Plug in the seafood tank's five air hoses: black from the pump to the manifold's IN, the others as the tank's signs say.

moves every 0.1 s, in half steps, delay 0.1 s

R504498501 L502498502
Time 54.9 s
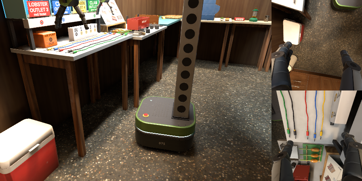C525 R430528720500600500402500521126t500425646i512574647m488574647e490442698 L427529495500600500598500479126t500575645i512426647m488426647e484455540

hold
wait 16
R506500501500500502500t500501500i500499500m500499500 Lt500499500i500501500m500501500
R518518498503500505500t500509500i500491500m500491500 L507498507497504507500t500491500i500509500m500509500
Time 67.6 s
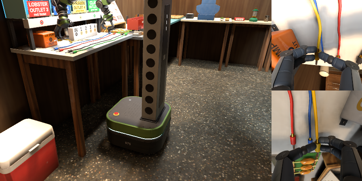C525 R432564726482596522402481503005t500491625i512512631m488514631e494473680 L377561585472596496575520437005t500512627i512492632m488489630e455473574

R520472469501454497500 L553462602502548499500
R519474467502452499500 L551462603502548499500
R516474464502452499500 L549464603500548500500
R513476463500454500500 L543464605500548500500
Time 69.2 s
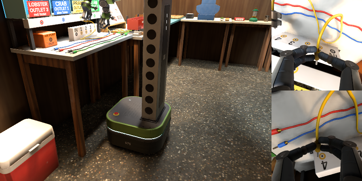C525 R428561702475597497456486411005t500491625i512512631m488514631e514475671 L403539663485596524472519406004t500512626i512492632m488489631e458471590

R482520498500470500500 L499490574500530500500
R487514499500478500500 L494494552500522500500
L496496527500512500500
R499502498 L497498510502506499500
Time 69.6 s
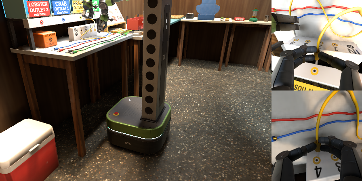C525 R425565702477597492473486405005t500491625i512512631m488514631e511475672 L403537676490596526456519412004t500512626i512492632m488489631e455468600

hold
L501498497
hold
hold
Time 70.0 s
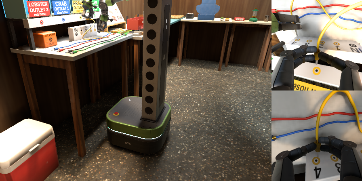C525 R425565702477597492473486405005t500491625i512512631m488514631e511475672 L402537677491596527455520413004t500512626i512492632m488489631e454467601

hold
hold
R500498496
hold
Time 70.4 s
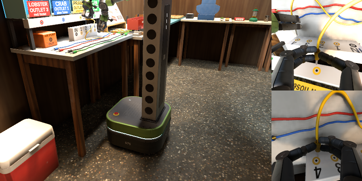C525 R425565702477597492473486405005t500491625i512512631m488514631e511475672 L402537677491596527455520413004t500512626i512492632m488489631e454467601

hold
hold
hold
hold
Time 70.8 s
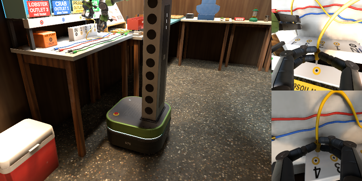C525 R424565702477597492473486405005t500491625i512512631m488514631e511475672 L402537677491596527455520413004t500512626i512492632m488489631e454467601

R485500510500504496500 L483496505504494505500
R469500521500508494500 L466494511506490509500
R463500521500508494500 L461494515506490509500
R471500514 L466498513
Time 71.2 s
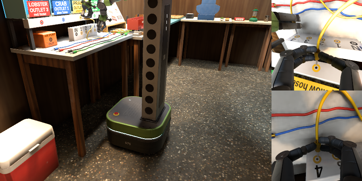C525 R421565704479597493470486405005t500491625i512512631m488514631e507474672 L399537679487595528457520412004t500512626i512492632m488489631e454467602

R476500509 L474498510
R476498509 L473498508
R469498510 L469496510t500480486i500521483m500521486
R464500512 L457496517
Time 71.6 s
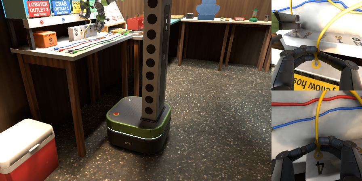C525 R417565706480598493469487406005t500491625i512512631m488514631e500474674 L395537680486595528458520411003t500510624i512491633m488488632e451465605

R453500516 L446498521t500484490i500522482m500521485
R443500520 L432500518t500495502i500514492m500516491
R443500520 L420498516t500498505i500512495m500514494
R487506499499500498500 L485508500499500498500i500512496 B500500500
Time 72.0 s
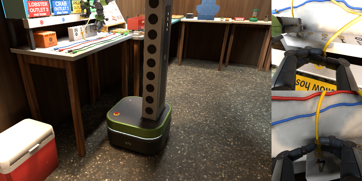C525 R415565707480598492469486406005t500492624i512513631m488515631e494473676 L395537682486595527458519411000t500492614i512503624m488498625e449463609

L484508502t500497502i500514494m500515493
L486512501t500496501i500514492m500516491
Lt500495499m500516490
Lt500495500
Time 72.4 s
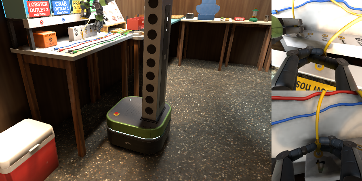C525 R415565707481598492469486406005t500492624i512513631m488515630e495473676 L396538683487595527458519411000t500491616i512506624m488501627e449462609

Lt500495499m500516489
R486504503 Lt500495499i500511494
Lm500516489
Lt500495498
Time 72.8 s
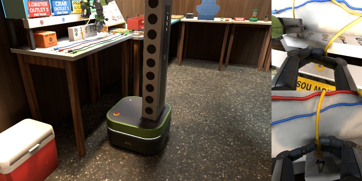C525 R415565707481598492470486406005t500491624i512512631m488515630e495473675 L396538683487595527458519411000t500489617i512507624m488502628e449463609

hold
Lm500516488
hold
hold
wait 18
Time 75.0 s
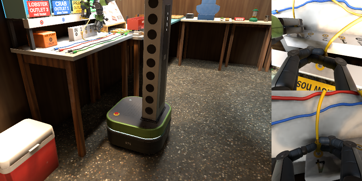C525 R415565707481598492469486406005t500491624i512512631m488515630e495473675 L396537683487595527458519411000t500488617i512507625m488502628e449463609

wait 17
Lt500497499i500508494m500514489
L481502495t500508505i500497500m500503496
L481500495t500520510i500483504m500487501
L481498495t500529513i500478506m500483502
L481494497t500531514i500476506m500479503
L486488501t500529513i500473505m500485502
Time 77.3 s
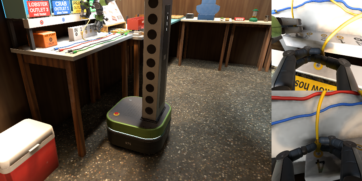C525 R415565707481598492469486406005t500491624i512512631m488515630e496473675 L395537682487595527458519411000t500498618i512499626m488492629e449463609

L491492499501498497500t500529511i500480504m500492501
L497496493t500526509i500494501
L498498490500496496500t500523508i500502500
L499498486500496496500t500521508
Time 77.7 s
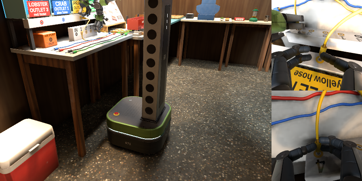C525 R415565707481598492469486406005t500492624i512512631m488515630e496473675 L394533683486595527459520411026t500522628i512477631m488481630e449463609

L497492493500494496500t500500501
L498490494t500489498
L499492496501494497500t500486497i500501500
L499494496501496497500
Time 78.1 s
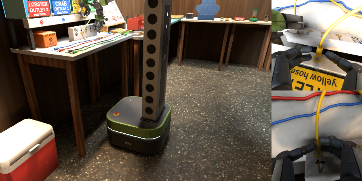C525 R415565707481598492469486406005t500491624i512512631m488515630e496473675 L394533681488596527462521410029t500527631i512480630m488481630e449463608

L499498496501496497500
hold
hold
L497500499
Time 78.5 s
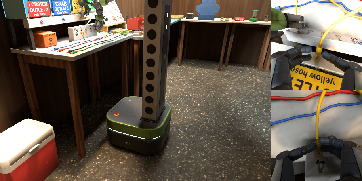C525 R415565707481598492469486406005t500491624i512512631m488515630e496473675 L394532681488595527465522409023t500521630i512481630m488481630e449463607

hold
hold
hold
L498502501
hold
hold
L498500501
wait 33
L502508495498506501500
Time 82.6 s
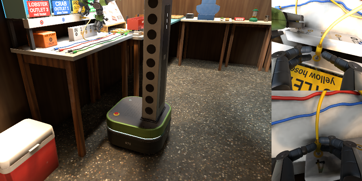C525 R415565707481598492469486406005t500491624i512512631m488515630e496473675 L393532681488595527465522409023t500521630i512481630m488481630e449463608

L503514490497512499500
L503522492
L502524499500506500500
L503522503
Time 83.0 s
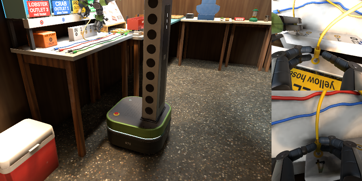C525 R415565707481598492469486406005t500491624i512512631m488515630e496473675 L394535679490596527460521411023t500521630i512481630m488481630e449464607

L501516504
hold
hold
hold
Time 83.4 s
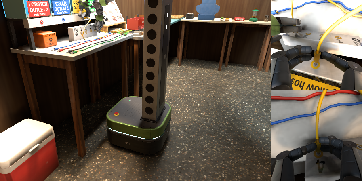C525 R415565707481598492469486406005t500491624i512512631m488515630e496473675 L394537680490596527459521411023t500521630i512481630m488481630e449463607

hold
Lt500495500i500505500m500505500
hold
Lt500495500i500505500
Lt500499500i500505500m500505500
Lt500501500i500505500m500505500
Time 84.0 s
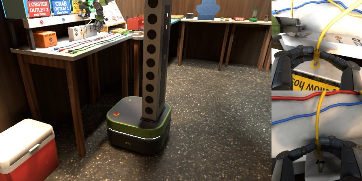C525 R415565707481598492469486406005t500491624i512512631m488515630e496473675 L394537680490596527460521411014t500516630i512486630m488485630e449463607

Li500505500m500499500
Lt500499500i500500499m500501500
Lt500489494i500505497m500507496
Lt500482488i500511493m500514493
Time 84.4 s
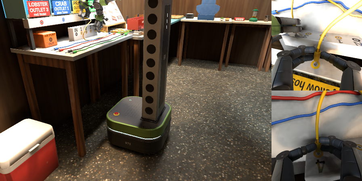C525 R415565707481598492469486406005t500491624i512512631m488515630e496473675 L394537680490596527459521411013t500517630i512488631m488486631e449463607

Lt500481486i500513492m500515491
Li500514492m500516491
Lt500482486i500516490m500518489
Lt500480485i500518489m500520488
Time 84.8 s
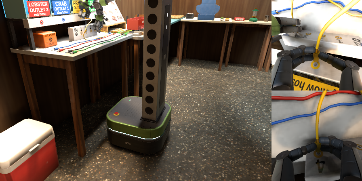C525 R415565707481598492469486406005t500491624i512512631m488515630e496473675 L394537680490596527459521411007t500512626i512489630m488487631e449463607

Lt500480485i500518488m500521487
hold
hold
hold
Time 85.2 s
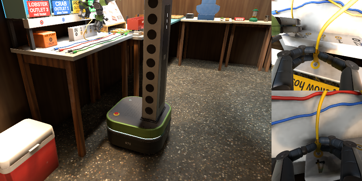C525 R415565707481598492469486406005t500491624i512512631m488515630e496473675 L394537680490596527459521411006t500511625i512489630m488487631e449463607

hold
R488504503501502504500 L493500503498500494500
R486504501 L485498506496498491500
R480504504501502504500 L476498510
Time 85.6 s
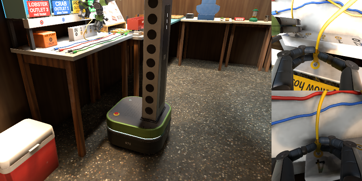C525 R415565707480598493469487406005t500491624i512512631m488515630e496473675 L394537680491596526459521411006t500511625i512489630m488486631e449463608

R472504507 L468498511
R464504512 L459498516
R454502514 L455500518
R446502517 L448500521
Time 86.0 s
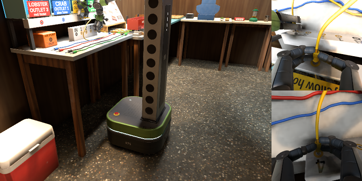C525 R415565707480598493469487406005t500492624i512512631m488515630e495473675 L392537681494597525460521411006t500510624i512489630m488486631e445460612

R441502519 L445502519
R439502520 L453502517
R441502519 L459500516
R453502517 L470500512
